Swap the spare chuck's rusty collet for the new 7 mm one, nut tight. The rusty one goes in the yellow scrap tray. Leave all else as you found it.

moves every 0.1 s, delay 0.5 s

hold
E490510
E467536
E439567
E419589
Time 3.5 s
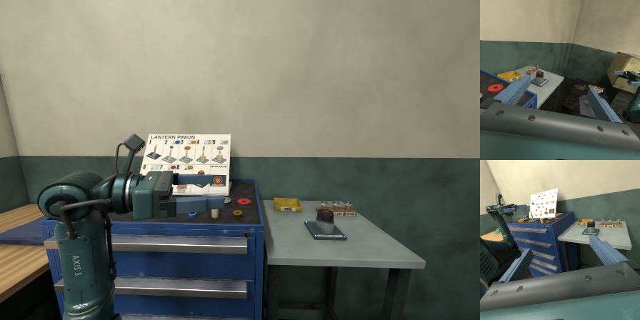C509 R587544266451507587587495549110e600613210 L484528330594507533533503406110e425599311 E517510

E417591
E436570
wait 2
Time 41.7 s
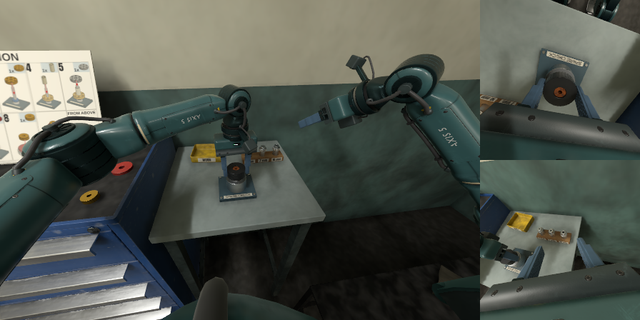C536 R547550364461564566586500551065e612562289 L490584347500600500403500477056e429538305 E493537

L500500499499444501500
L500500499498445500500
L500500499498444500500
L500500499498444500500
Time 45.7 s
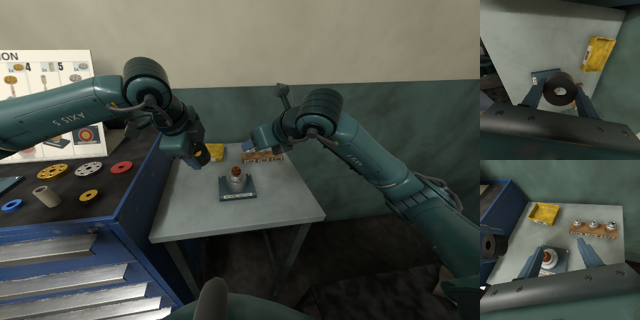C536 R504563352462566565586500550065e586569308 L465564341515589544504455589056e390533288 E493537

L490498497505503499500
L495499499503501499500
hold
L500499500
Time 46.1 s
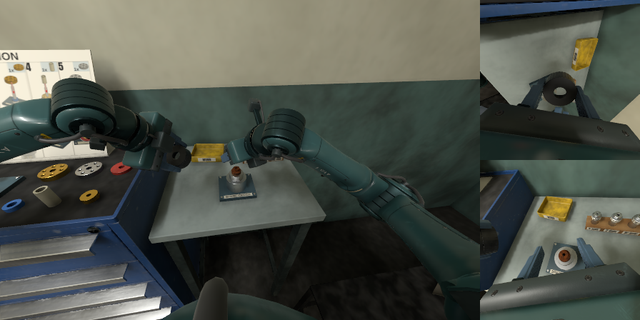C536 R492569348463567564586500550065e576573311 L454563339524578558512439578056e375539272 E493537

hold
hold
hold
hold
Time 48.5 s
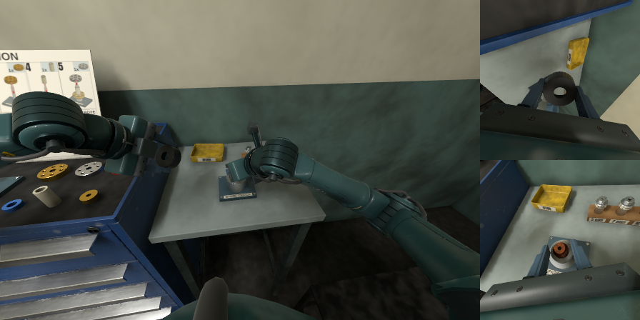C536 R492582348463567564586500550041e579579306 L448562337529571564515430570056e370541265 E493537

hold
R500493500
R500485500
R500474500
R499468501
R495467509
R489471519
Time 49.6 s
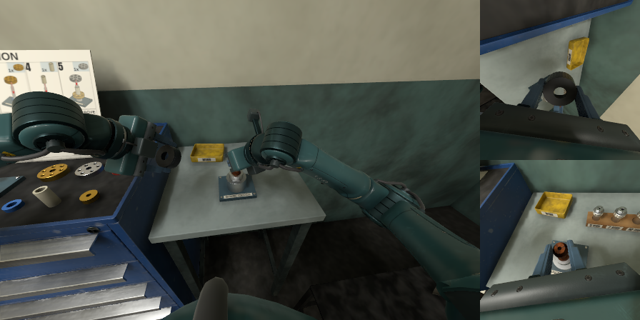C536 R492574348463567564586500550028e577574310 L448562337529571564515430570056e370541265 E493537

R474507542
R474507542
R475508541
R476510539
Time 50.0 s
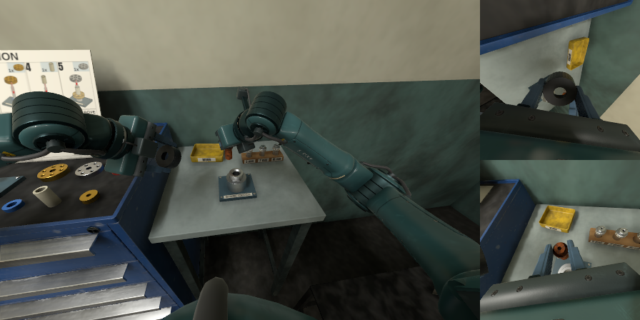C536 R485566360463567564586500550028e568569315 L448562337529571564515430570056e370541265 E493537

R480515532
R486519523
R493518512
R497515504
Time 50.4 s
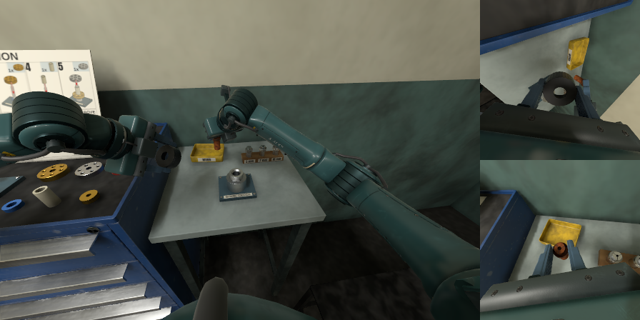C536 R473569378463568564586500550028e556566318 L448562337529571564515430570056e370541265 E493537

R499509501
R500503500
hold
hold
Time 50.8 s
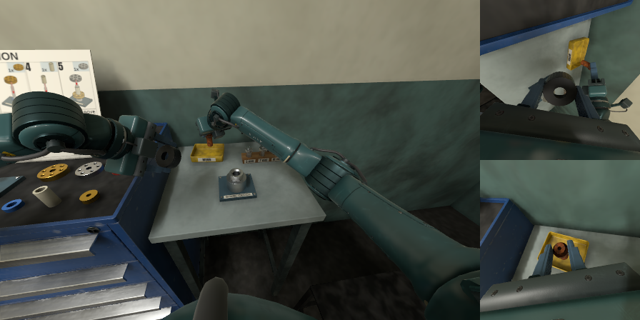C536 R465575392463568564586500551028e545563318 L448562337529571564515430570056e370541265 E493537

hold
R500502500
R500504500
R500505500
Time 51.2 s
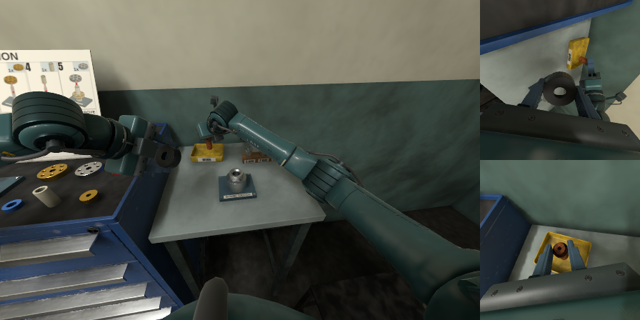C536 R464580393463567564586500551028e544565318 L448562337529571564515430570056e370541265 E493537

R500505500
R500505500
R500505499
R501505499
R500505499
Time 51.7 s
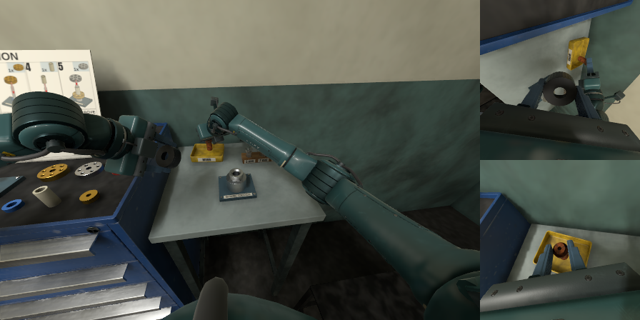C536 R464581393463567564586500551028e544565317 L448562337529571564515430570056e370541265 E493537

R500506500
R500506500
R500505500
R500504500
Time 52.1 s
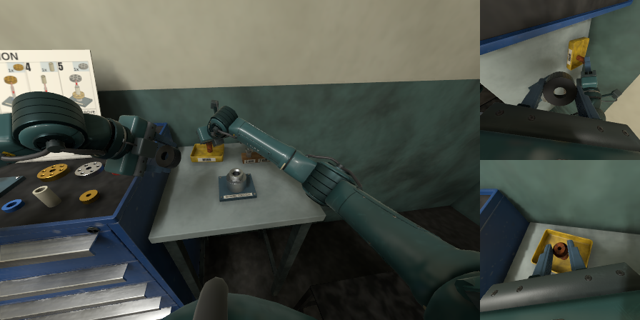C536 R464583393463567564586500551028e544567317 L448562337529571564515430570056e370541265 E493537

R500505499
R500505499
R500505500
R500505500
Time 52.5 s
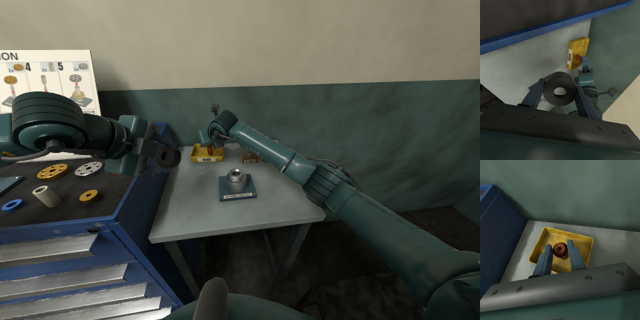C536 R464586393463567564586500551028e544568317 L448562337529571564515430570056e370541265 E493537

R500499500
hold
hold
hold
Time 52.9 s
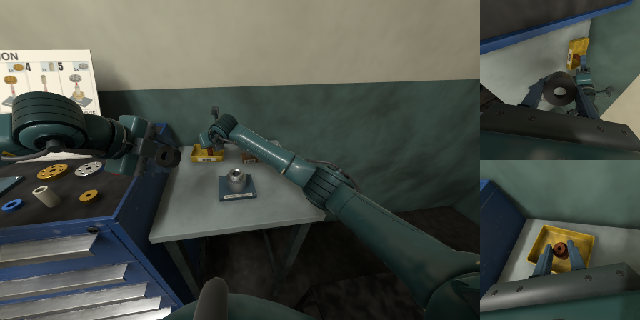C536 R464588393463567564586500551028e544569316 L448562337529571564515430570056e370541265 E493537

hold
hold
R500500500500500500518
hold
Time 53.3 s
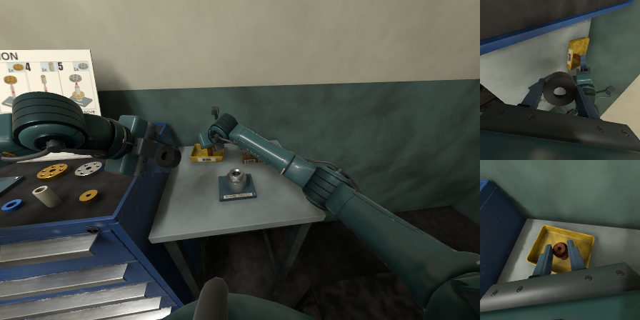C536 R464588394463567564586500551028e544569316 L448562337529571564515430570056e370541265 E493537

hold
hold
hold
hold
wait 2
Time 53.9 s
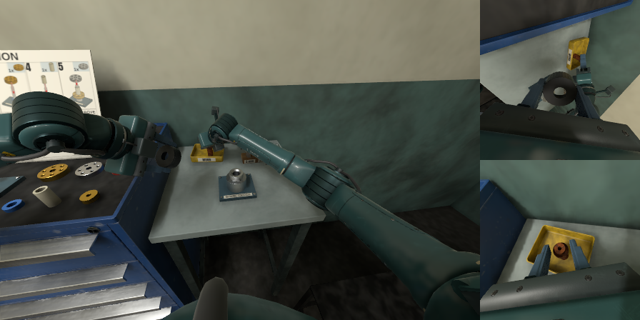C536 R464588394463567564586500551042e544569316 L448562337529571564515430570056e370541265 E493537

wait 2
R500493499
R501484499
R504473499
R510468500500502501500
R525473499501504501500
R540482498501506500500
R550492497501508500500
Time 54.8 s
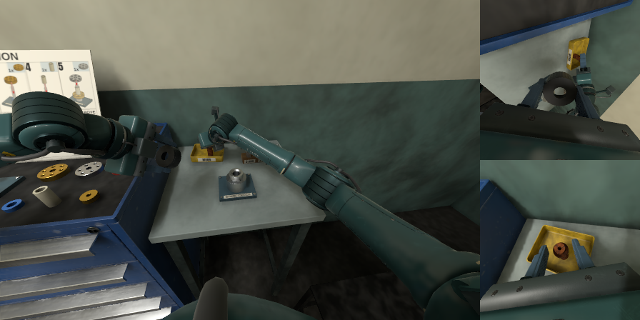C536 R464587393463567564586500551046e544569316 L448562337529571564515430570056e370541265 E493537

R552498497501509501500
R554501497501509501500
R554501497501509500500
R554501497501509500500
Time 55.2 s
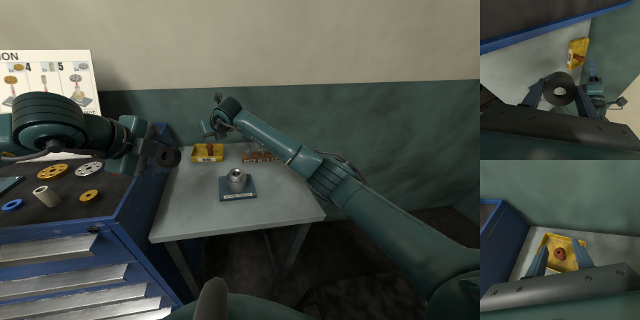C536 R469575393464566566588500548046e548564318 L448562337529571564515430570056e370541265 E493537

R552502497501508500500
R545506497501507500500
R536511497501506501500
R522515499
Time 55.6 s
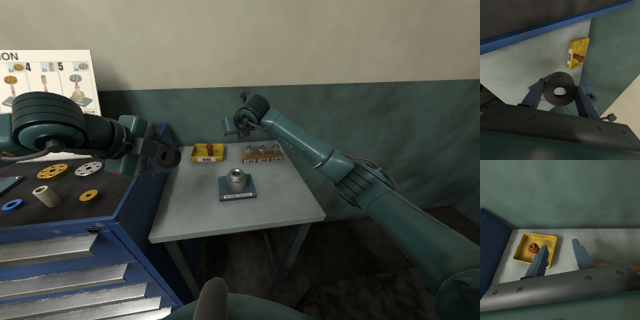C536 R491573392472565571593500537046e565567316 L448562337529571564515430570056e370541265 E493537

R509514500500502500500
R502509500
hold
hold
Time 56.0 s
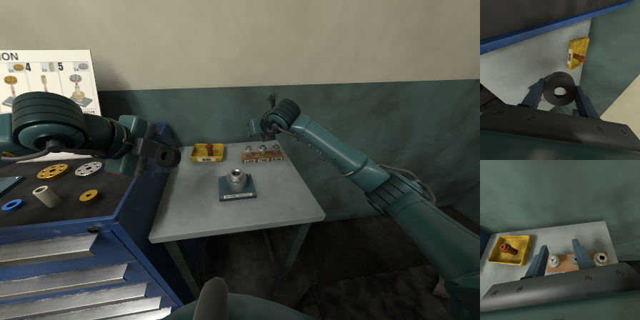C536 R513574390480563575597500525046e581570310 L448562337529571564515430570056e370541265 E493537

hold
R499504500500500500496
R499510499
R499516499
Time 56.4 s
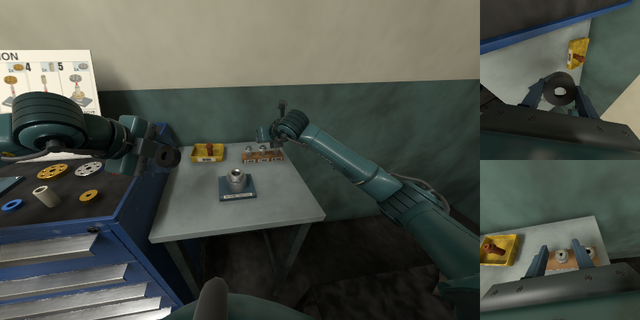C536 R519580390483563576598501521046e585573307 L448562337529571564515430570056e370541265 E493537

R499518499
R499516499
R499511499
R500506500
hold
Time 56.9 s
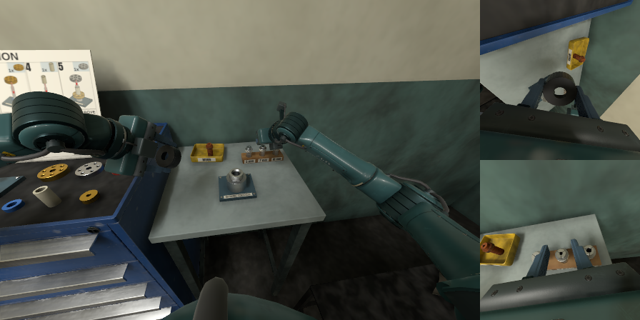C536 R519582390483563576598501521042e585574307 L448562337529571564515430570056e370541265 E493537

hold
R500499500500500500460
R500499500500500500460
R500500500500500500460
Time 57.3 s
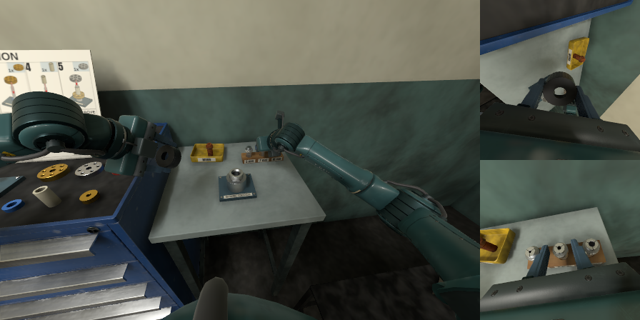C536 R519588390483563576598501521042e586576305 L448562337529571564515430570056e370541265 E493537

R500500499500500500467
hold
R500500500
hold
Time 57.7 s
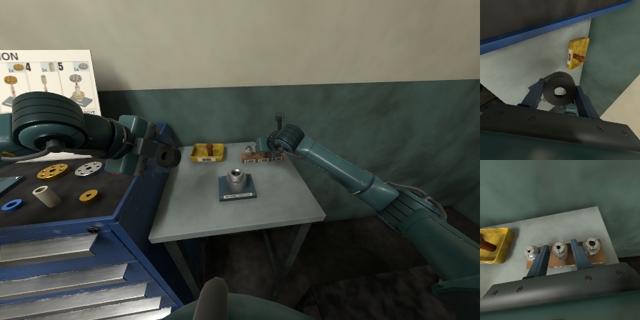C536 R519589390483563576598501521042e586577305 L448562337529571564515430570056e370541265 E493537

hold
R500492500
R500482500
R499468499
R498461496500499500500
R493458488500497500500
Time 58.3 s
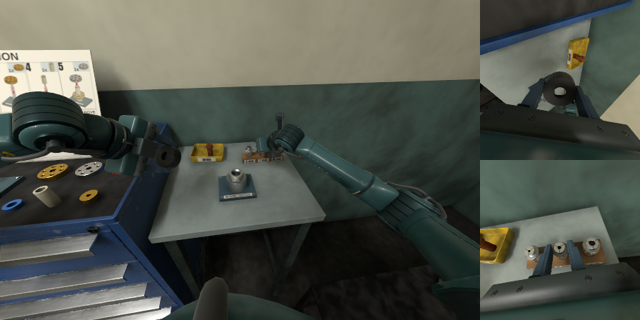C536 R519589390483563576598500521028e586577305 L448562337529571564515430570056e370541265 E493537

R487460478500495500500
R479472466500493500500
R473486457500491500500
R470495453501491500500
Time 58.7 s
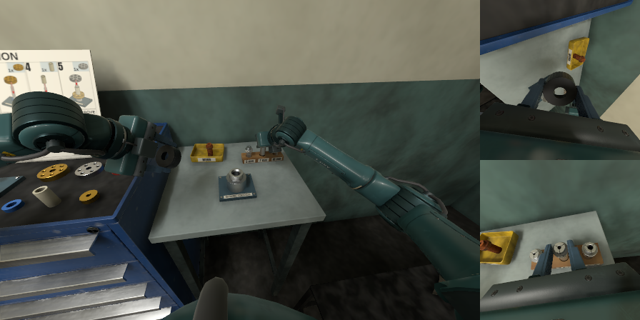C536 R519582390483563576598501521028e585574307 L448562337529571564515430570056e370541265 E493537

R469498452500490500500
R469499452500490500500
R472501455500491500500
R477507464500492500500
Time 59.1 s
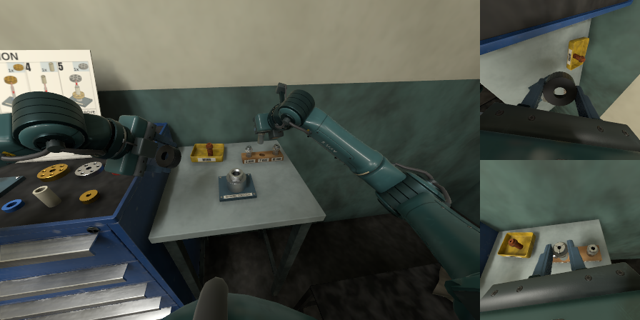C536 R513566380478563574596501528028e584568310 L448562337529571564515430570056e370541265 E493537

R483512474499494500500
R490516485499497500500
R496515494
R499510498
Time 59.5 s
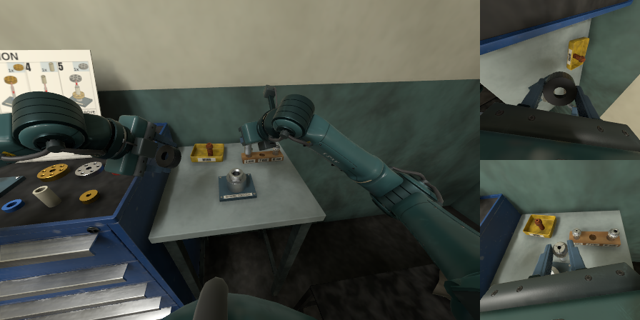C536 R500564360467562571591500541028e581569310 L448562337529571564515430570056e370541265 E493537

hold
hold
hold
R500500500
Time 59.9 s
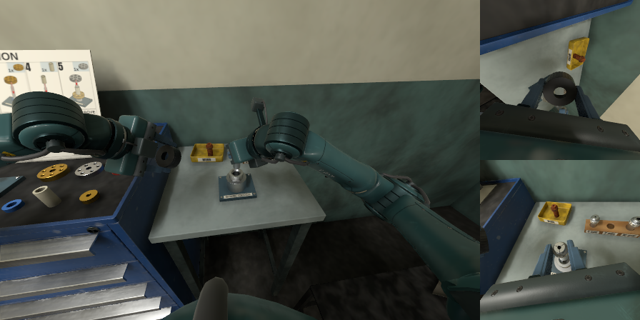C536 R492568348462563568587500549028e578572310 L448562337529571564515430570056e370541265 E493537

R500503500
R500505500
R500505500
R500505500
R500506500
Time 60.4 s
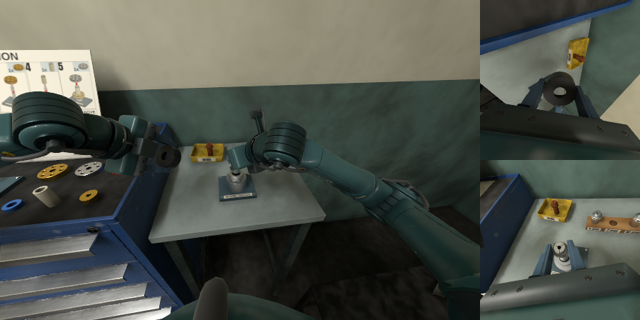C536 R492571348462563568587500549028e579574310 L448562337529571564515430570056e370541265 E493537

R501505499
R500506498
R500506499
R500506499
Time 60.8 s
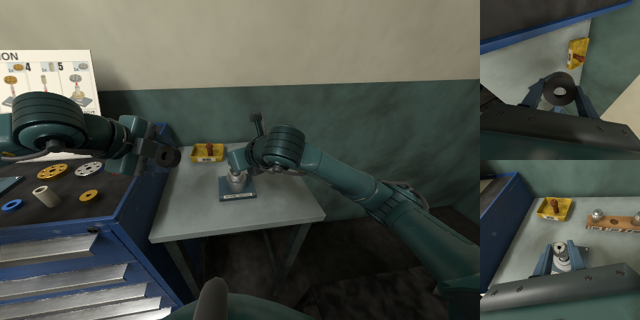C536 R492573348462563568587500549028e579575309 L448562337529571564515430570056e370541265 E493537

R500505499
R500505499
R500505499
R500505499
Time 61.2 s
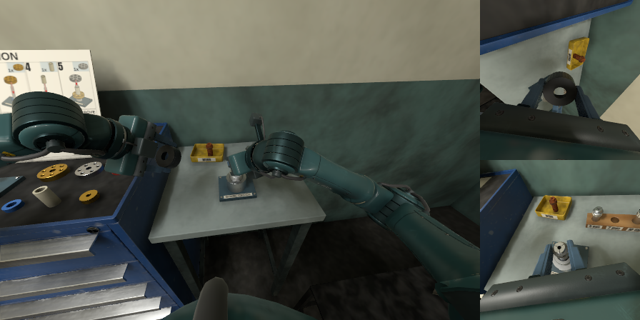C536 R492576348462562568587500549028e580576308 L448562337529571564515430570056e370541265 E493537

R500505499
R500505499
R499505499
R499505499
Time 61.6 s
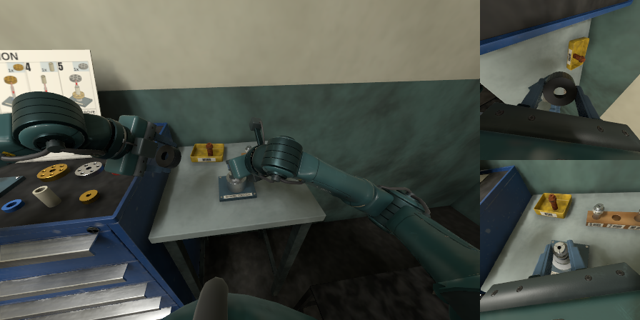C536 R492578348462563568587500549028e580577307 L448562337529571564515430570056e370541265 E493537

R500505499
R500505499
R500505499
R499507499
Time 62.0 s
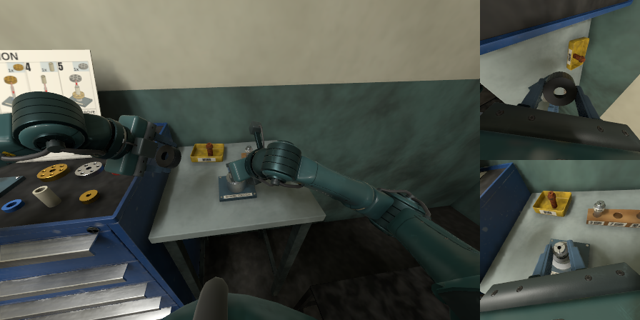C536 R492580348462563568587500549028e581579306 L448562337529571564515430570056e370541264 E493537

R500500500500500500500
hold
hold
R500500499499500500500
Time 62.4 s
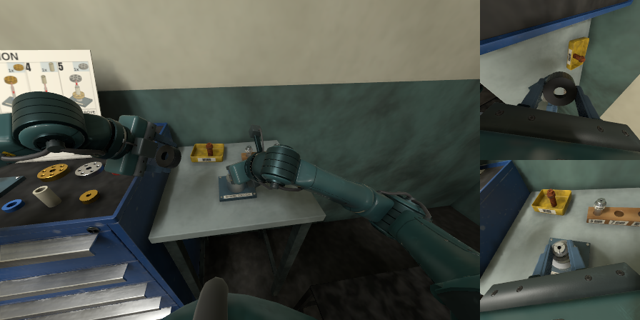C536 R492582348462562568587500549028e581580305 L448562337529571564515430570056e370541265 E493537

hold
hold
R500500499500500500518
R500500499499500500500
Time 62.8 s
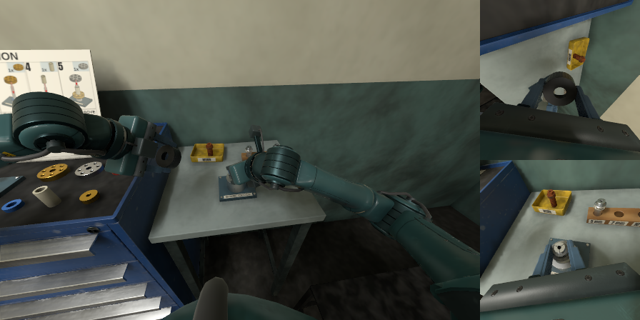C536 R492582348462562569587500549028e581580305 L448562337529571564515430570056e370541264 E493537

hold
hold
hold
hold
R500493499 L504500501498499500500
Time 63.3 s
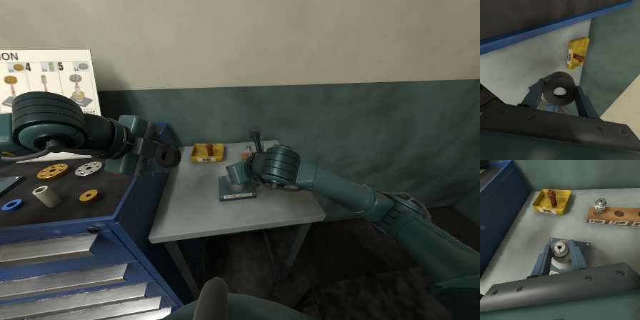C536 R492582348462562568587500549037e581580305 L448562337529571564515430570056e370541265 E493537

R502484498 L509500502495497501500
R507474498 L515501504492495502500
R514468499500499500500 L521502505489493502500
R527470505 L526502506486492503500
R539475511 L528502506485491504500
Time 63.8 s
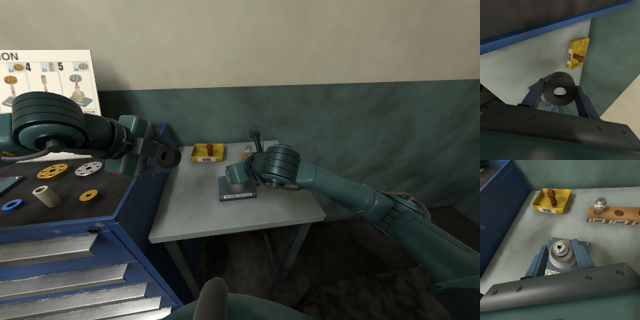C536 R492582348462563568587500549046e581580306 L448562337529571564515430570056e370541265 E493537

R545479515 L529502507485490503500
R546481516500499499500 L529502507485490503500
R547483516 L529502506485491503500
R548483516 L530502506485491503500
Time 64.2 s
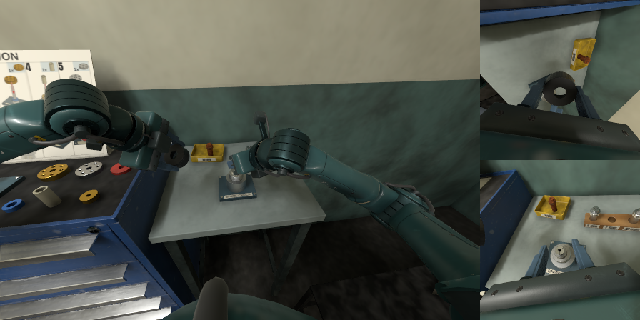C536 R494574347462563568587500549046e582575308 L453563339524577559512437577056e377538275 E493537

R547483516499500500500 L530501506485490503500
R546483517499499499500 L530500506485490503500
R542485515 L529501506485491503500
R536487513 L527503506486492503500
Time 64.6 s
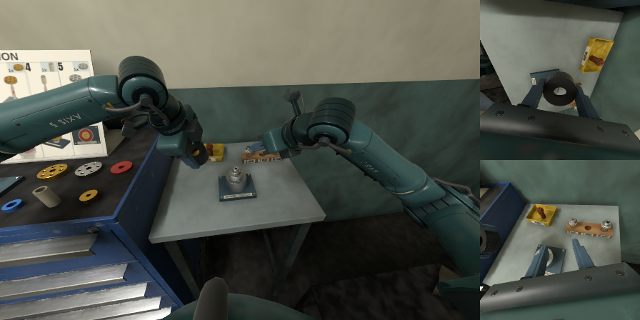C536 R513562353461563567586500550046e596568302 L467564342512591540501460591056e394533290 E493537

R526490509 L521510505489494502500
R517493506 L515517503493495501500
R508497503 L508522502496497500500
L503524501
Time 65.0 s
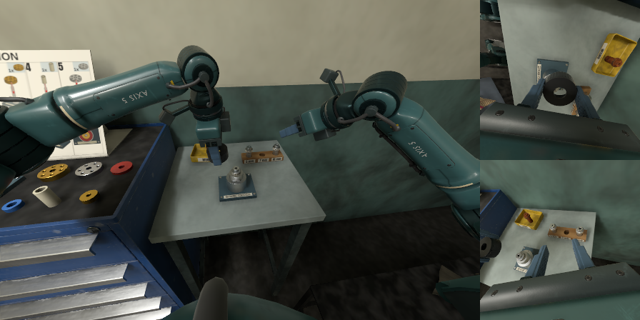C536 R534555360460564565586501551046e609563293 L480565345504598519488482598056e414530300 E493537

L501522500
R500500500 L500517499
L500509499
L500502500
